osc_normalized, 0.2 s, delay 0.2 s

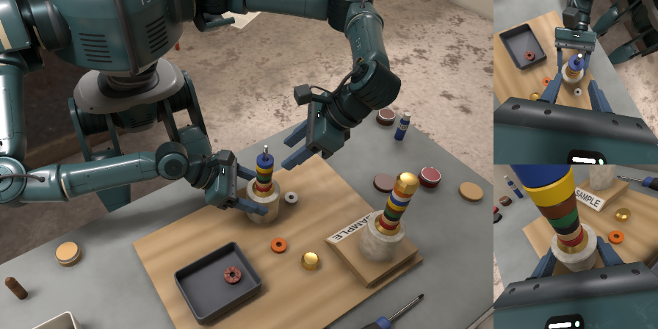R 448 167 70, 34 78 -53, 92 -40 1, 71. L 472 214 209, -30 -48 -82, -85 52 0, 50. Base. Camera 932 -81 784, -60 27 -75, 40 92 0

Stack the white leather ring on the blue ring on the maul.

[0.000, 0.000, 0.000, 0.000, 0.000, 0.000, -0.12, -0.046, 0.066, -0.251, -0.001, 0.002, 0.106, 0.09, 0.000, 0.000, 0.000]
